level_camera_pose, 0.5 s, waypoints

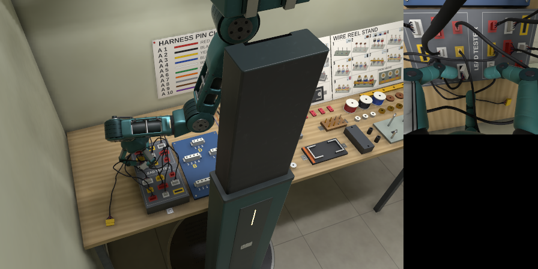R -198 1049 797, 19 98 -7, -21 -3 -98, 50, tips 0 -33 138, 29 17 138, -29 17 138. Base. Camera 1924, 1 75 67, 100 -2 0
R450762449519598493479497402050t500500500i500500500m500500500 B500500500

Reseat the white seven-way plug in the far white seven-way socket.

R451767449527596500471508405050i500500501
